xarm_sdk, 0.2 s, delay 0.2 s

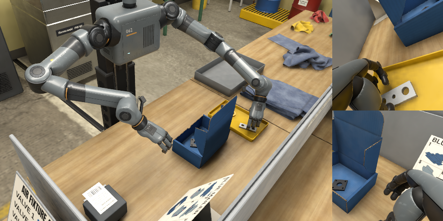R 519 -227 979, -10 34 -94, 96 27 -1, 53, tips 17 12 123, 27 81 125, 6 81 125, -16 81 121. L 659 293 849, -1 2 -100, -52 85 2, 21, tips 17 -20 108, 26 -72 108, 6 -44 74, -13 -40 66. Base. Camera 1058 -769 1804, -53 55 -65, 69 72 5
right.set_servo_cartesian([519.0, -227.0, 979.1, -179.7, -20.5, 105.4])
right.set_gripper_position(467)
right.move_thumb(17.1, 11.9, 123.5)
right.move_index(26.7, 81.2, 124.7)
right.move_middle(5.6, 81.2, 124.5)
right.move_ring(-15.6, 80.9, 120.8)
left.set_servo_cartesian([658.8, 292.5, 849.1, 178.8, 0.4, -148.6])
left.set_gripper_position(186)
left.move_thumb(17.5, -20.4, 107.8)
left.move_index(26.3, -72.2, 108.4)
left.move_middle(5.6, -43.6, 73.7)
left.move_ring(-13.1, -40.3, 65.7)
base.move(0.0, 0.0, 0.0)

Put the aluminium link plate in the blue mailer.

right.set_servo_cartesian([519.0, -226.7, 979.1, -179.7, -20.5, 105.4])
right.set_gripper_position(465)
right.move_thumb(17.0, 11.5, 123.4)
right.move_index(26.5, 81.1, 124.7)
right.move_middle(5.6, 81.6, 124.7)
right.move_ring(-15.8, 81.4, 120.4)
left.set_servo_cartesian([659.6, 290.4, 845.4, 180.3, 0.0, -148.1])
left.set_gripper_position(223)
left.move_thumb(17.4, -17.8, 107.7)
left.move_index(26.6, -74.8, 109.3)
left.move_middle(5.6, -44.3, 74.7)
left.move_ring(-13.1, -40.1, 67.4)
